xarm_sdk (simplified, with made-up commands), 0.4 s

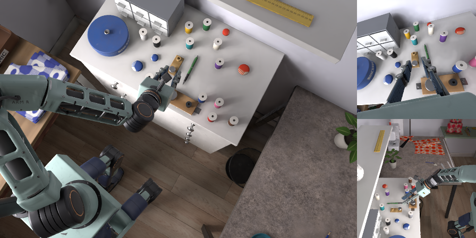R 552 57 955, 71 21 -67, 28 -96 -1, 35. Camera 319 -174 1851, 14 12 -98, 64 -77 0
arm.set_servo_cartesian([552.0, 57.0, 954.5, -179.0, -47.6, 15.3])
arm.set_gripper_position(214)

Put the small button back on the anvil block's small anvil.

arm.set_servo_cartesian([577.9, 81.3, 936.6, -179.7, -47.6, 8.4])
